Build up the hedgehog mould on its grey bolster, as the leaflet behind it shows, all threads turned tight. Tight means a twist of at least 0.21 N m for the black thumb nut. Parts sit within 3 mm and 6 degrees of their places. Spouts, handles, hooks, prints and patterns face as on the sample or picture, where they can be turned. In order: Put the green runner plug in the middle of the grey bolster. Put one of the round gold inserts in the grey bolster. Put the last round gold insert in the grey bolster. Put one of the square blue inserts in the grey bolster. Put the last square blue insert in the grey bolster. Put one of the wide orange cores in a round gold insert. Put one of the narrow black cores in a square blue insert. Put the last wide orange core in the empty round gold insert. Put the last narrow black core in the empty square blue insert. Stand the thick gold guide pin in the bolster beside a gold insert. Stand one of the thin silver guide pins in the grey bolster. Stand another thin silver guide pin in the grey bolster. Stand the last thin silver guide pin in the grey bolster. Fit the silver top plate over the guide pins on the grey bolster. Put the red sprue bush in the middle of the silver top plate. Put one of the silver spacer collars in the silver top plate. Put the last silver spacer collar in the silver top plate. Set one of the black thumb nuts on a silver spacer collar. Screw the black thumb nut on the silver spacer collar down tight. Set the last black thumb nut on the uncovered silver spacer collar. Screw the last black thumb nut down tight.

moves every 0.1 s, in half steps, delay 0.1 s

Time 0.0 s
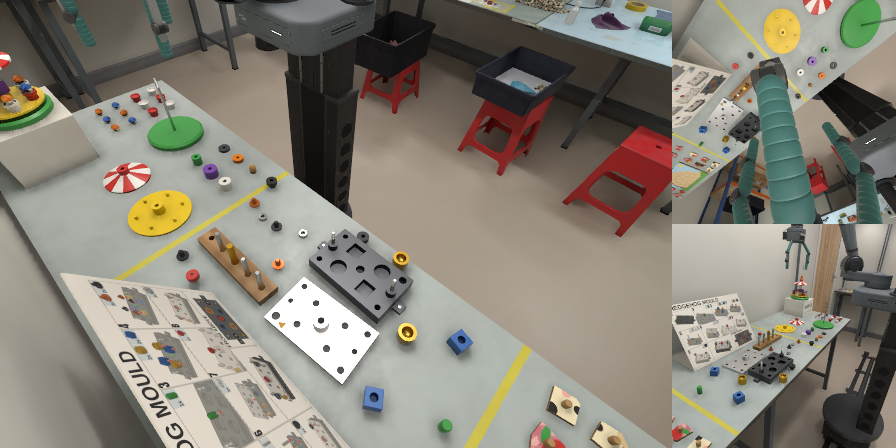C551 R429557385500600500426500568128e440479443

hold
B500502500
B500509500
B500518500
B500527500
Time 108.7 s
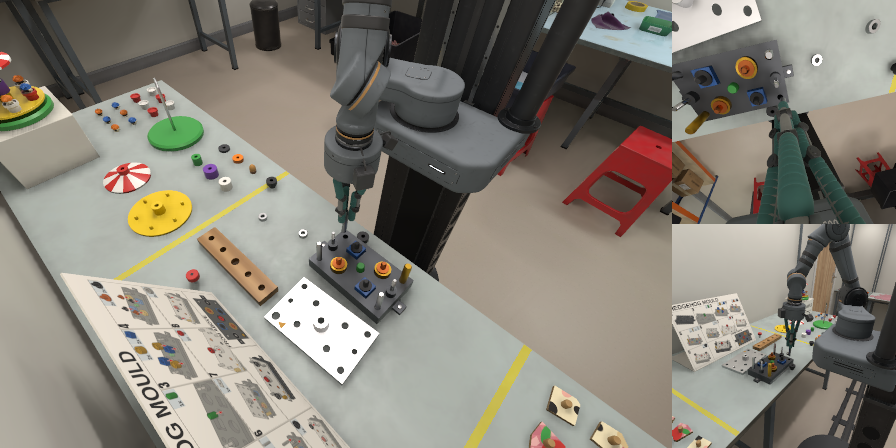C551 R512638368500600501402499522010e514513397

hold
hold
hold
R500500500
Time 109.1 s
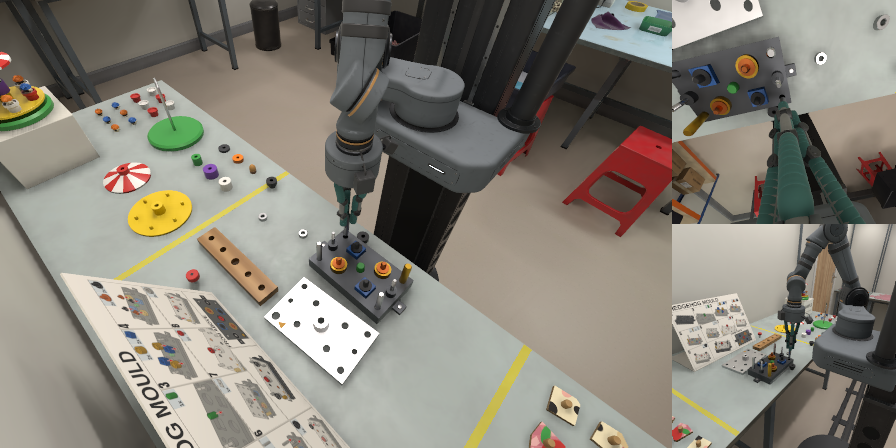C551 R512639367500600501402500522010e514514397

R500504500
R500508500
R498510499497500500500
R498510499
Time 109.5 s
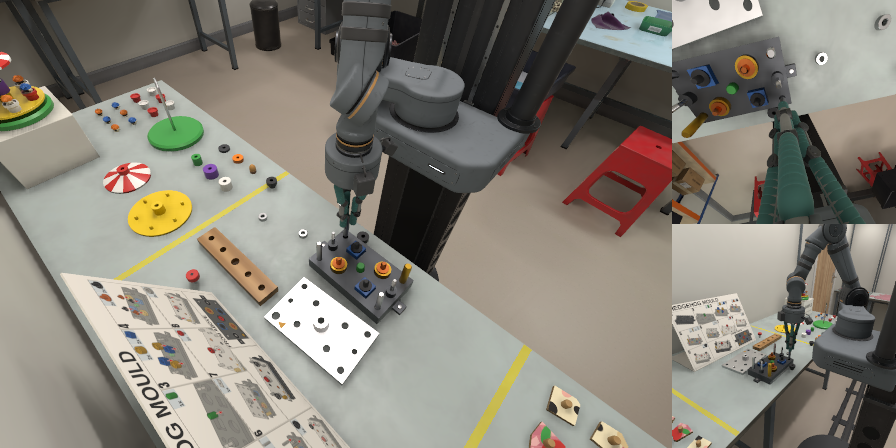C551 R512640367500600500402500522010e514515396

R500510500500500500500
R502510501
R500508500
R500510500
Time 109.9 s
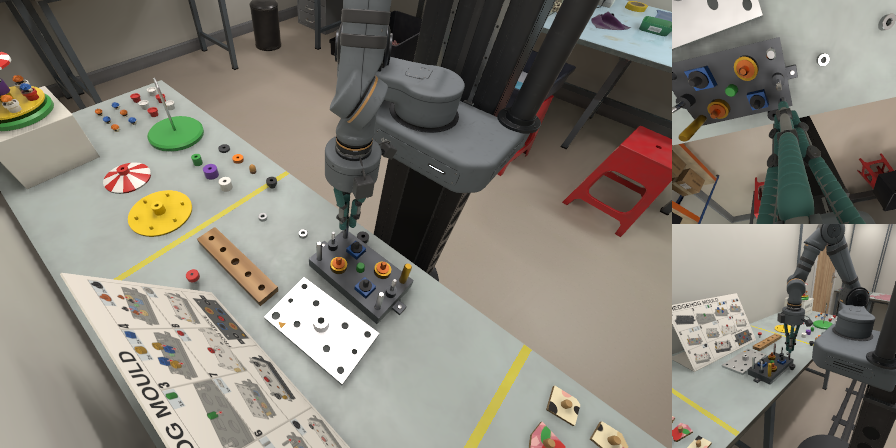C551 R512642367500600500402500522010e514516395

R500514500
R500514500
R500516500
R500516500
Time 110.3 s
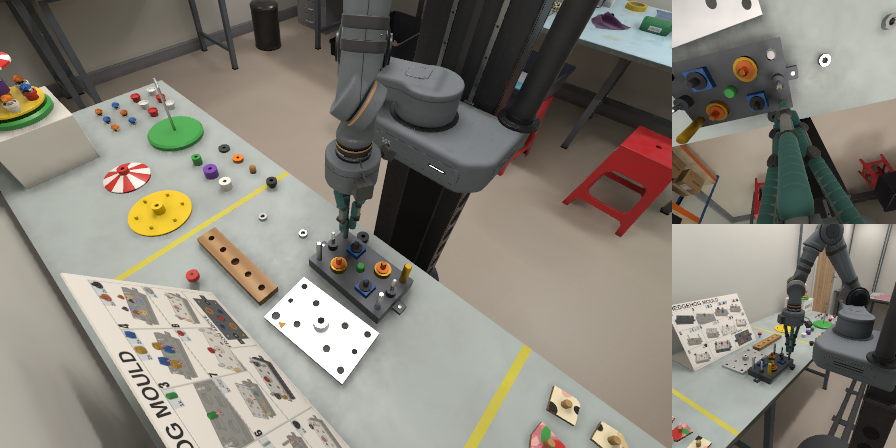C551 R512644367500600500402500522010e514517393

R500516500
R500516500
hold
hold
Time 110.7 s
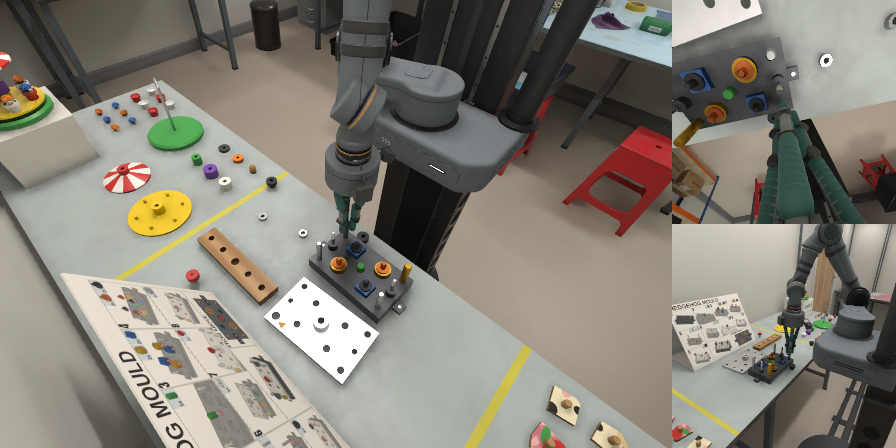C551 R512645367500600500402500522010e514517392

R500506500
R500498500
hold
hold
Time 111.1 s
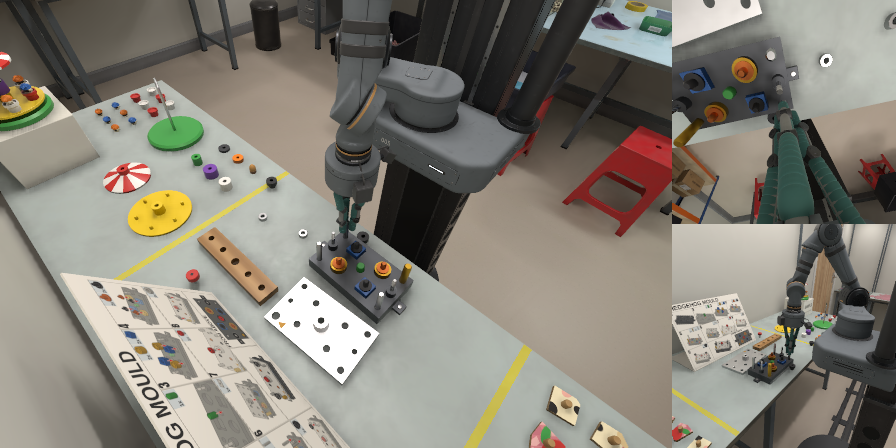C551 R512645367500600500402500522010e514517392

hold
hold
R500498500500500500510
R500498500500500500508
hold
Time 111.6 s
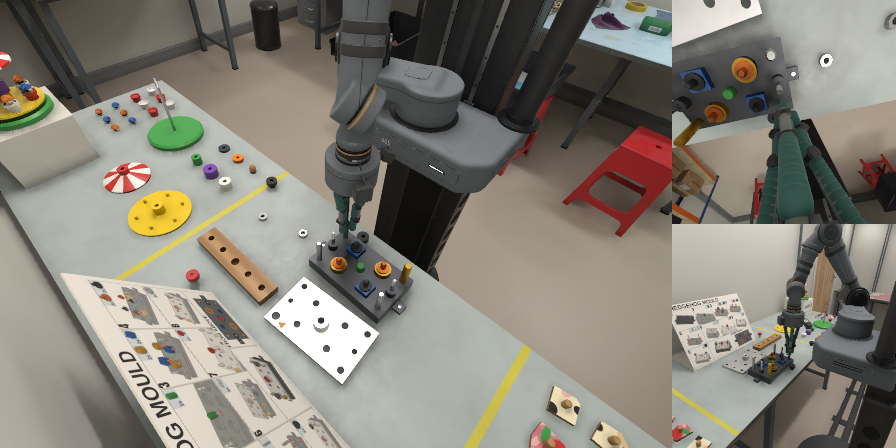C551 R512644367500600500402500522017e514517393

hold
hold
hold
R500476500
R500454500
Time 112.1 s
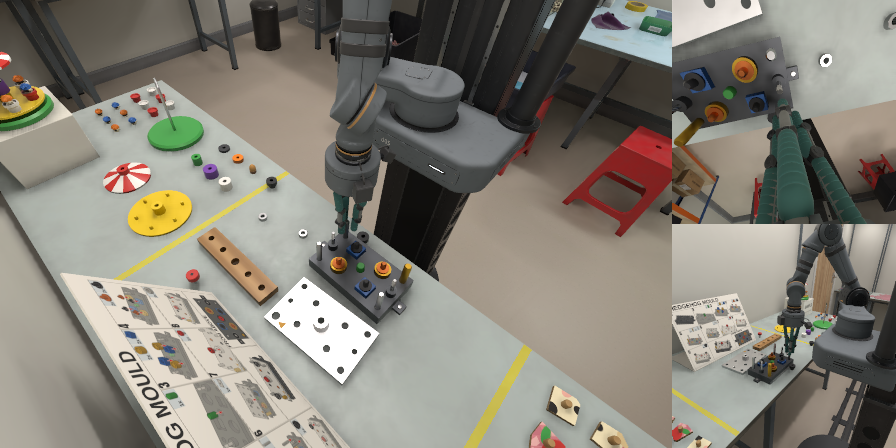C551 R512642367500600500402500522018e514516394

R498448496500502500500
R496456486500506500528
R490476457500516500500
R482500429501528498500
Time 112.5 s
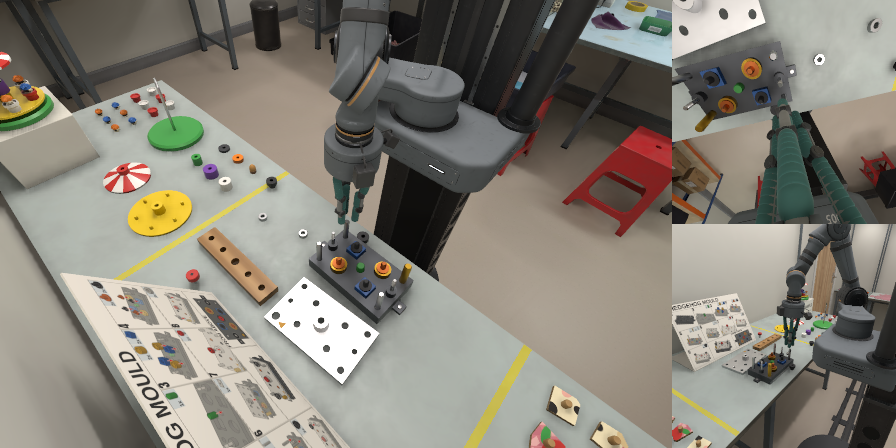C551 R511633363500600499404500528025e514512399

R478516412503534500500
R476520408502538501500
R476520408499538502500
R476520405499538502500
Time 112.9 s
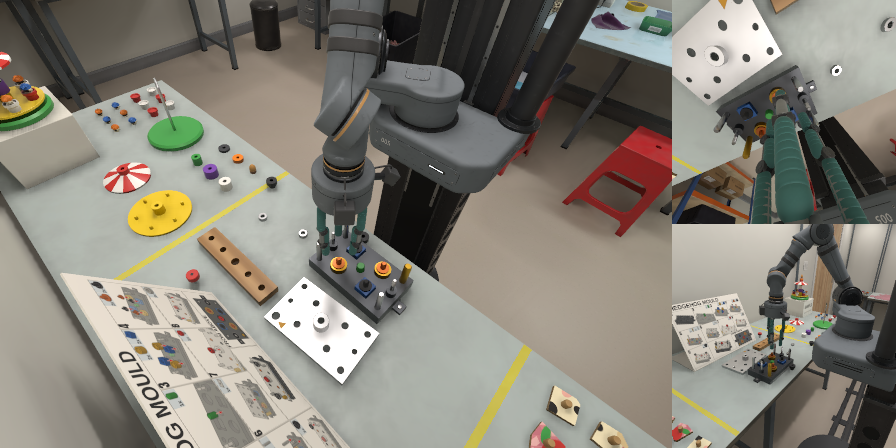C551 R507636346501600501413500550047e511517386

R476520405499540502500
R476522405499540502500e485544434
R476524411497538503500e488550437
R480530419496536502500
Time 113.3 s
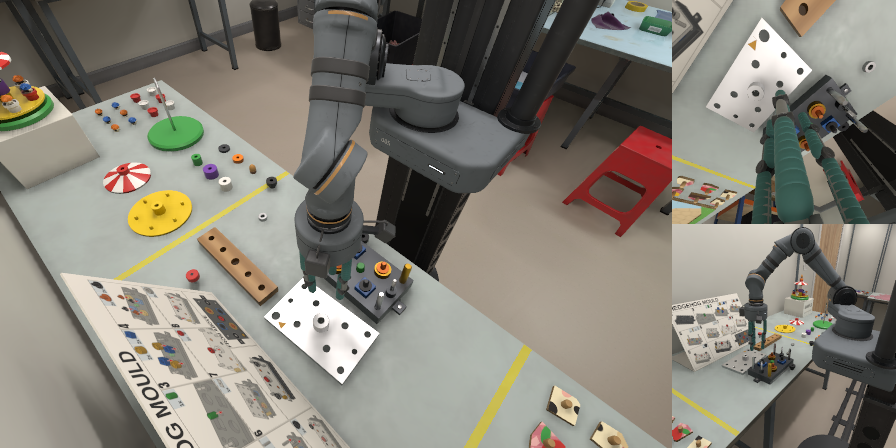C551 R501642323500600502434499575046e507529366

R484540444497528500500
R492542472497518500500
R497526492497510503500
R500508500
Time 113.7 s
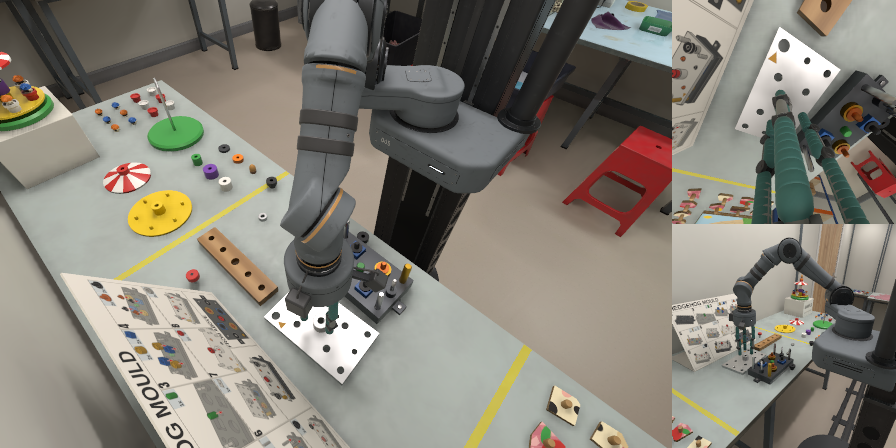C551 R499649316500600501447499585047e505536358

hold
hold
R500514500498498499500
R503528500497498497500
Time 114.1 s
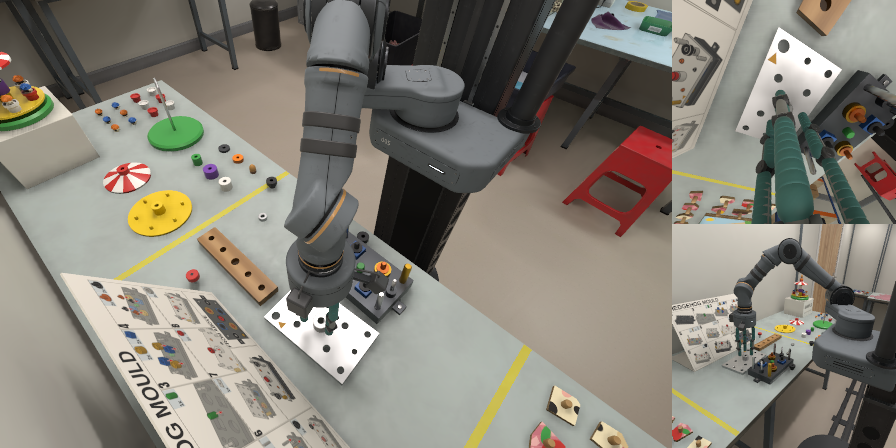C551 R499650316500600500446500584047e505536358

R503532500
R500528500
hold
R499504502
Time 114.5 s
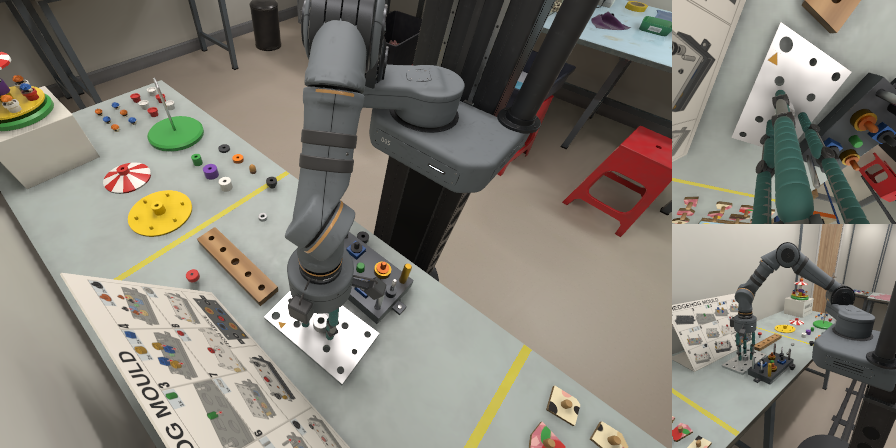C551 R499656316501600500446501584047e505540357

R500500500
R500500500500500500460
R500500500500500500460
R500500500500500500460
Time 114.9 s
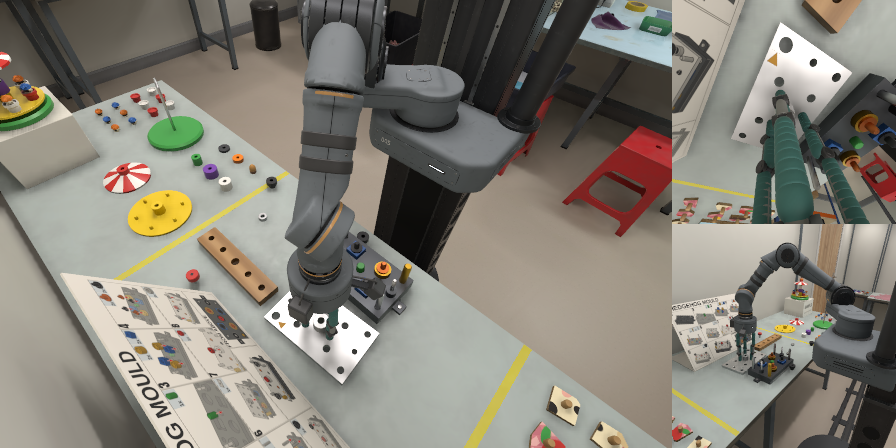C551 R499656316501600499446501584042e505540357

R500500500500500500460
R500500500500500500466
hold
hold
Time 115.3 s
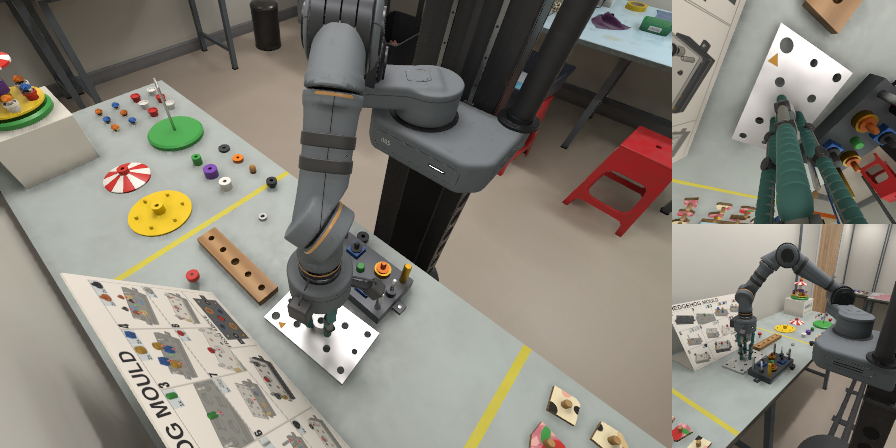C551 R499656315501600499446501584031e505540357

hold
hold
hold
R502478501
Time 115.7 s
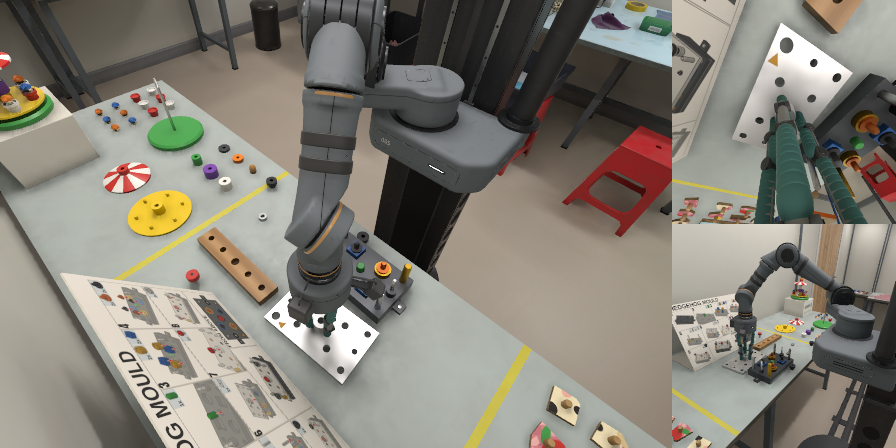C551 R499656315501600499446501584030e505540357

R500452500
R498424496
R500408500
R501422498500490500500
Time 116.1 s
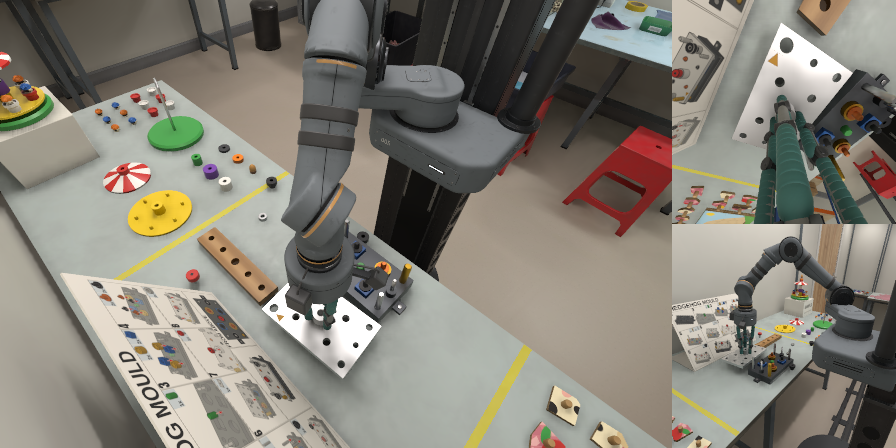C551 R499642316501600500446501584030e505531362

R501448498500478500500
R500464500500470500500
R502468501500464500500
R503468503500462500500
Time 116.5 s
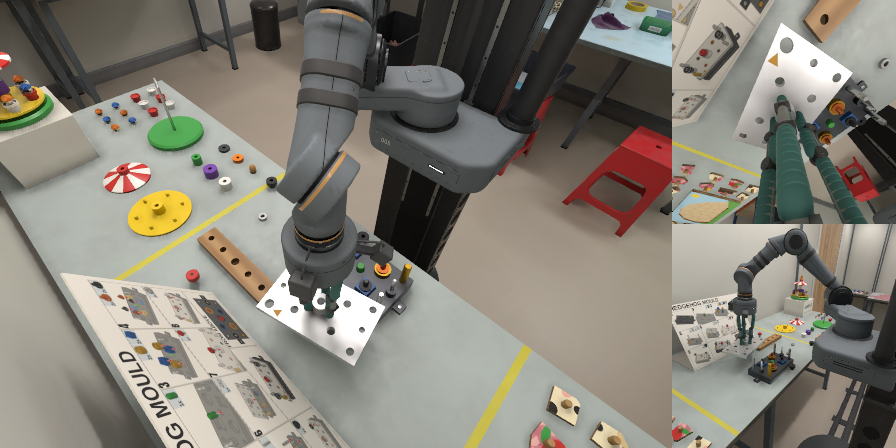C551 R499634316501600500429501571030e506527364

R503468503499464502500
R502468504500464500500
R503468505500462500500
R503468505500462500500
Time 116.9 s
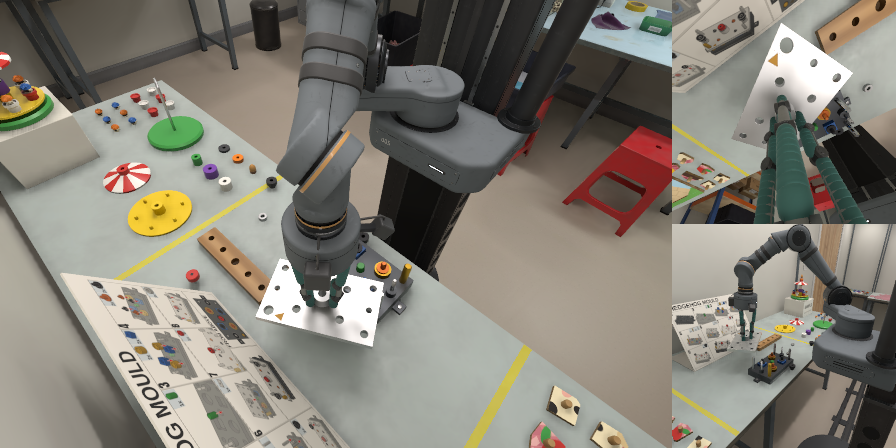C551 R500628316501600500412501548030e507523367

R505468507500464500500
R506468508500464500500
R506470508500462500500
R508472509500462500500
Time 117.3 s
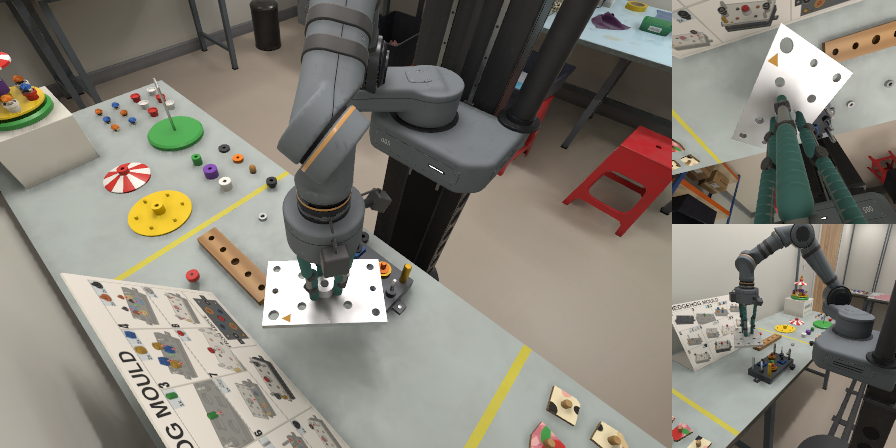C551 R501622318501600500402501520030e508520370

R510472513500464500500
R511472515500464500500
R510474516500464500500
R511476518500464500500
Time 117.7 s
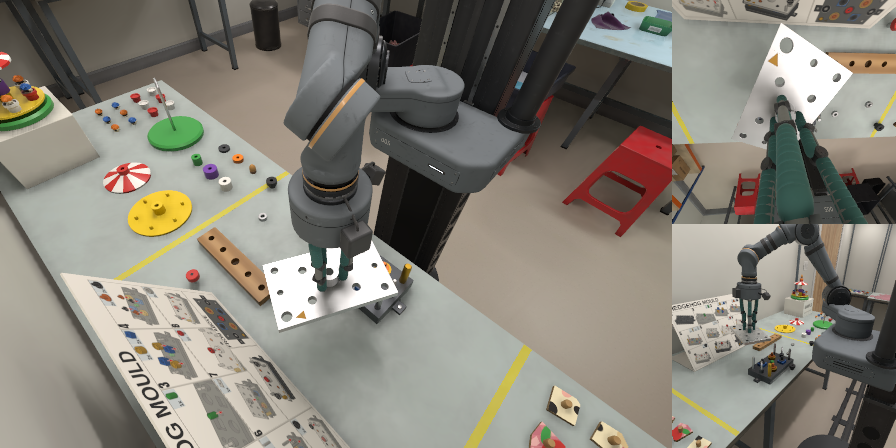C551 R503617321501600500400501492030e509517374

R513478519500462500500
R514480520500462500500
R516484522500464500500
R516488522500464500500
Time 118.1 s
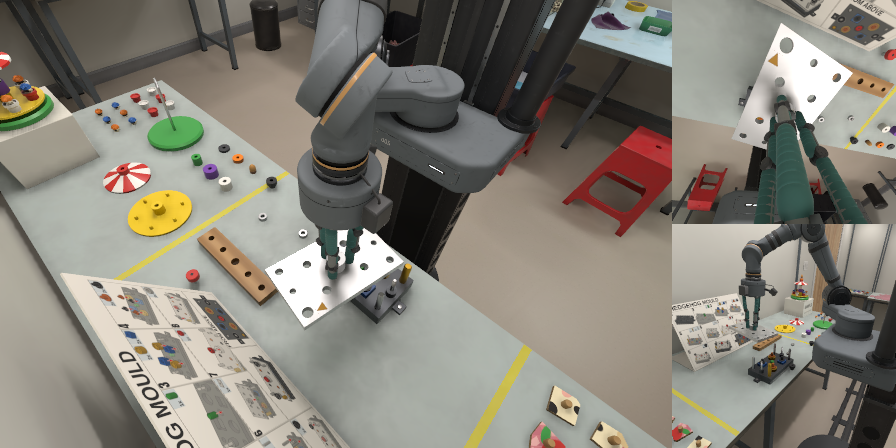C551 R506613325501600500407501464030e510514378

R514490523500464500500
R516490524500464500500
R516492524500462500500
R516496524501464498500
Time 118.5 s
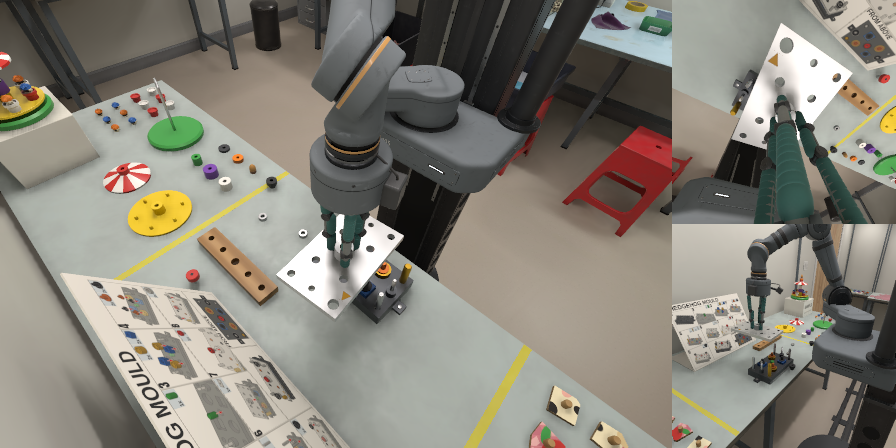C551 R509612330501600500421500439030e512512383

R517498523503464500500
R517498523500464500500
R517498523500462500500
R516502524500464500500
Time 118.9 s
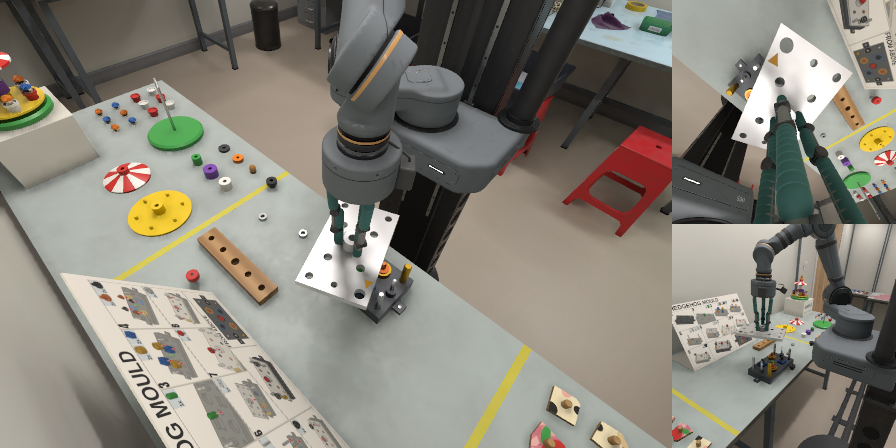C551 R513613335501600500441501419030e513510387

R514504523500464500500
R514506523500464500500
R514508520500464500500
R513512519500462500500
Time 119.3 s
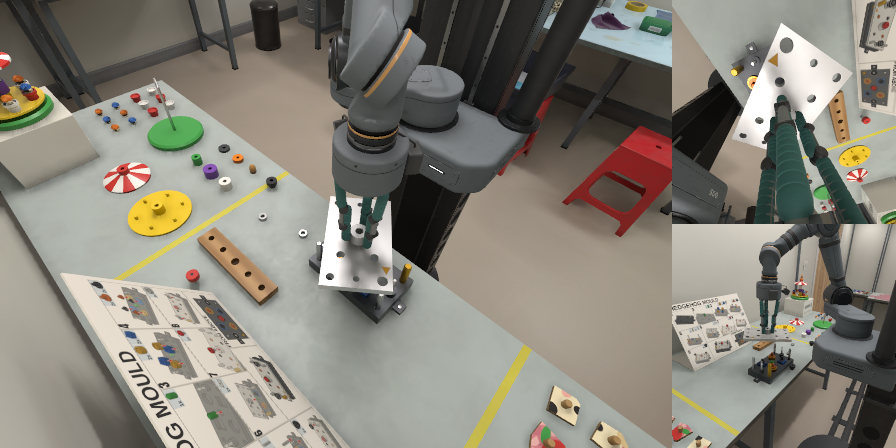C551 R516615340501600500466500406030e514510390

R513514519503462500500
R510516516502464501500e506508505
R510518513500464500500
R508520512498464499500
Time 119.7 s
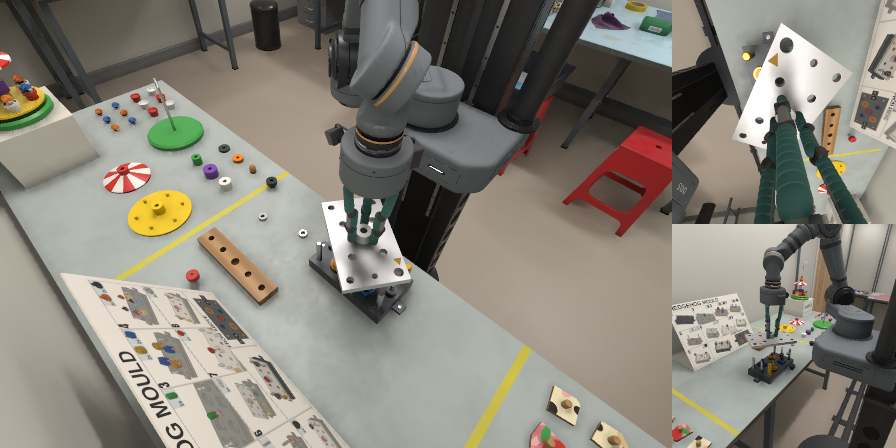C551 R518620343500600501495501400030e516511390

R505520510500464500500
R505522507502462501500
R506522505500462500500
R503522505500464500500
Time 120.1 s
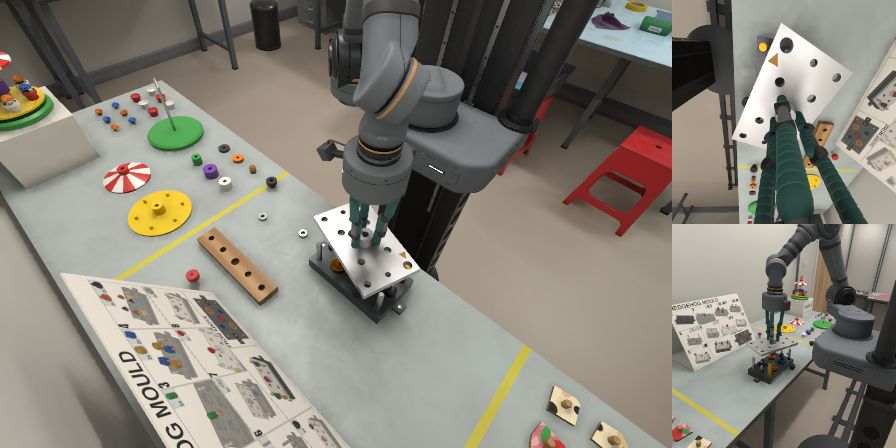C551 R519626345500600500523500403030e516512388

R500522506500464500500
R500524503500470500500
R502520501500480500500
R502510501500490500500
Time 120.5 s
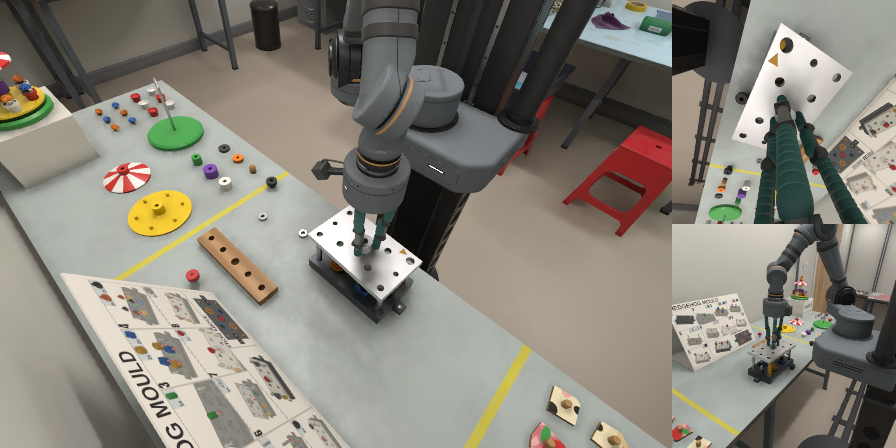C551 R519632345500600501544500410030e516514384

R500498500500496500500
hold
hold
R500496500
R502500501
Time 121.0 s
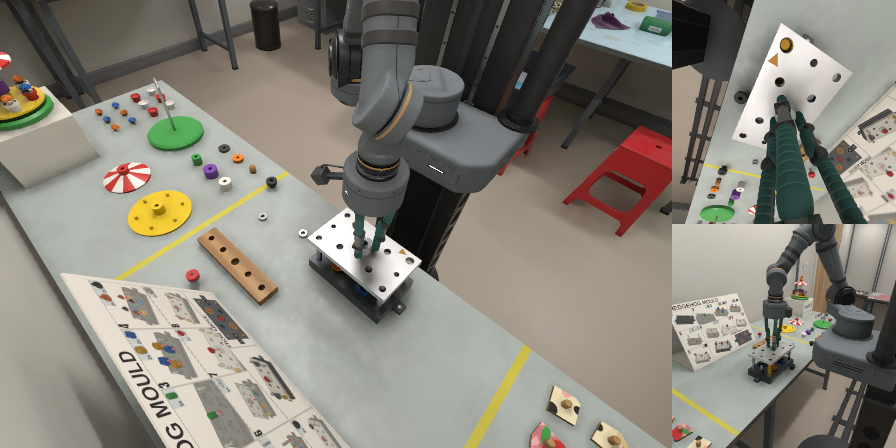C551 R519632345500600501546501411030e516514384

R503506500
R503508500
R500506500
R500504500500498500500
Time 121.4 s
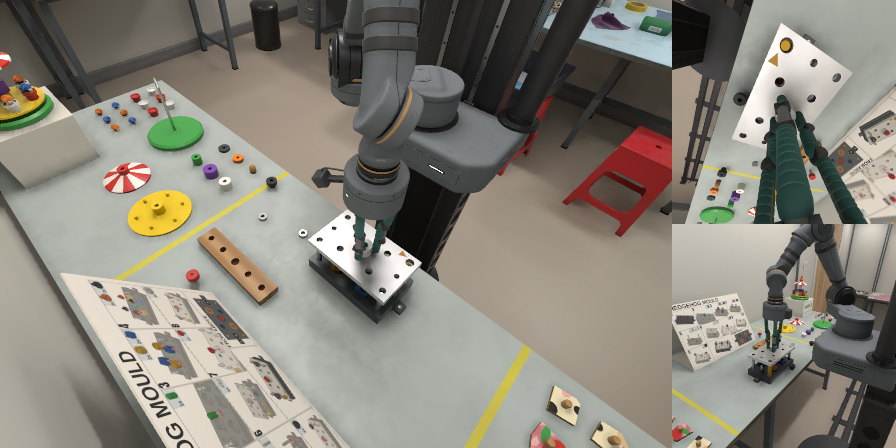C551 R520634345500600501546501411030e517515382

R502506501
R500506500
R500506500
R500506500
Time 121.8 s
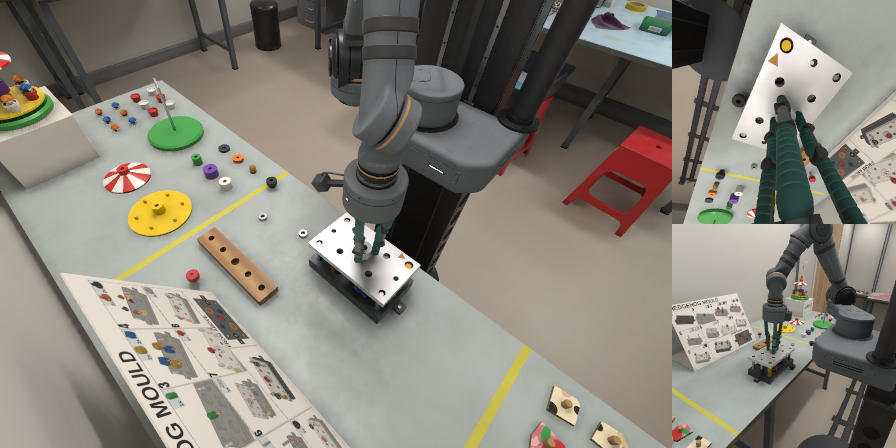C551 R520636345500600501547501412030e517516381

R502506501
R502506501
R500506500
R500506500
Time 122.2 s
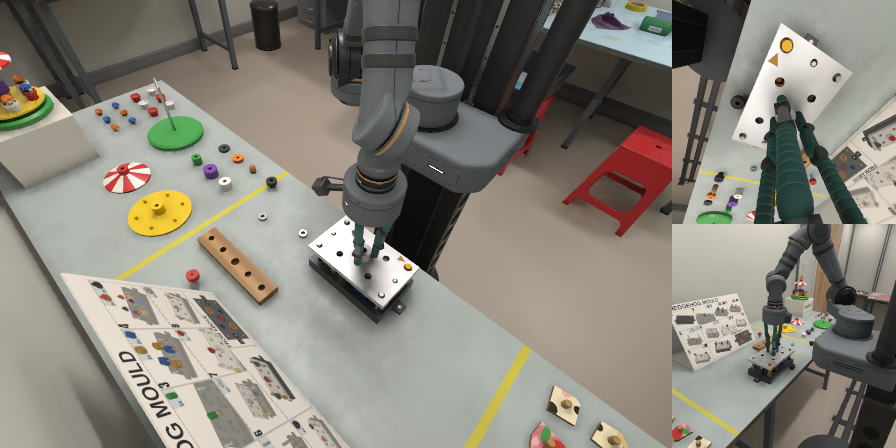C551 R520639345500600501547501412030e517517379

R500506500
R502506501
R502506501
R502506501
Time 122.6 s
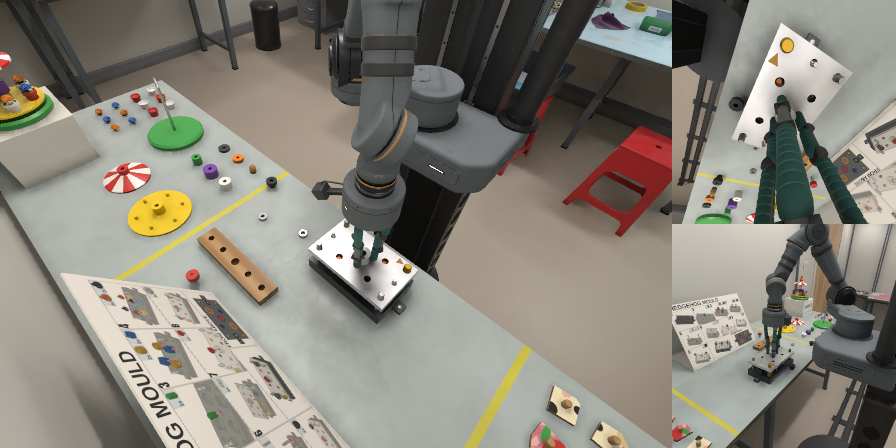C551 R520641345500600501547501412030e517518377

R500506500
R500506500
R500506500
R502506501
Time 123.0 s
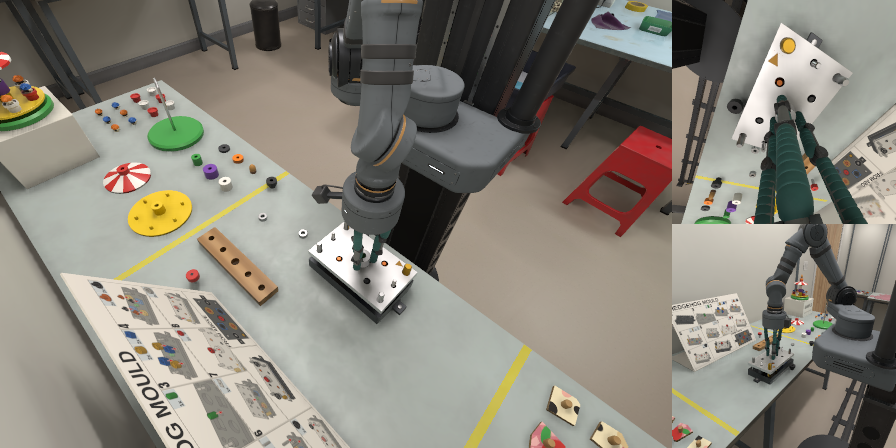C551 R520644345500600501547501412030e517520376

R502506501
R502504501500500500500
hold
hold
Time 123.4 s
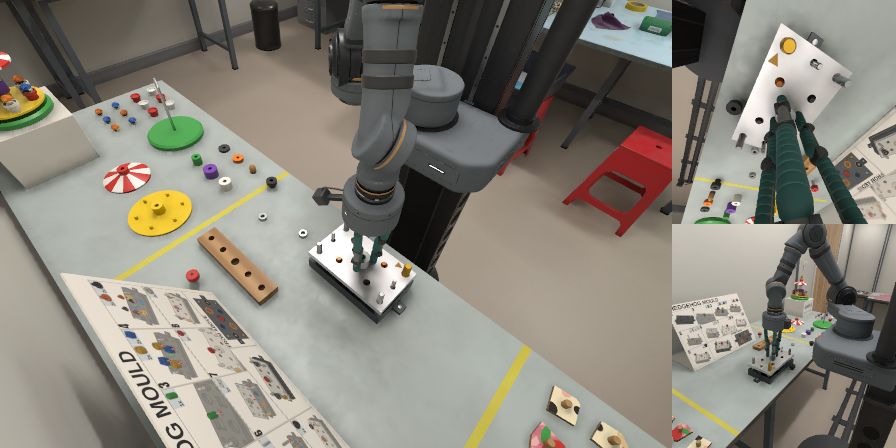C551 R520644345500600501547501412030e517520375

R502506501500500500510
R502502501500500500508
hold
hold
